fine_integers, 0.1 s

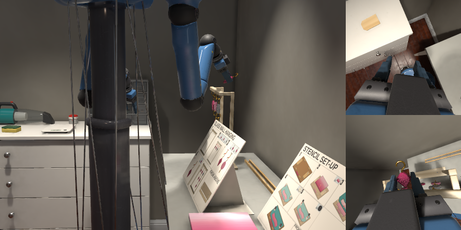R 522 -205 439, 62 -20 -76, -72 -53 -45, 39. L 357 290 254, 45 12 -88, 8 -99 -10, 61. Base. Camera -1153 -992 554, 82 55 -16, 56 -83 1
52191,-20550,43882,-24170,14347,-10140,3876,35747,28981,25388,-29416,-760,-7098,6060,0,0,0

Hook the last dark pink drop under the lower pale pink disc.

49536,-16583,44842,-24245,14295,-11966,3226,35732,28988,25395,-29420,-757,-7108,6060,4,17,1
